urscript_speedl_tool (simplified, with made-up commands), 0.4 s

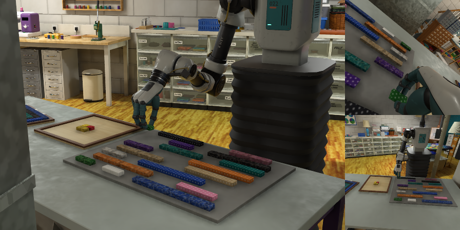R -82 418 1379, -3 100 -2, -71 -3 -71, 18, tips 15 29 125, 24 62 126, 7 63 125, -10 41 59, -21 40 53. Base. Camera 1316, 0 27 96, 100 0 0

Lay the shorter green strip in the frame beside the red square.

speedl(in_tool([-0.083, 0.043, -0.005, -0.05, -0.06, 0.68]), a=5)
rq_move(247)
set_thumb([0.000, 0.000, 0.000])
set_index([0.000, 0.000, 0.000])
set_middle([0.000, 0.000, 0.000])
set_ring([-0.002, 0.002, -0.002])
set_little([-0.001, 0.002, -0.002])
set_base([0.000, 0.000, 0.000])
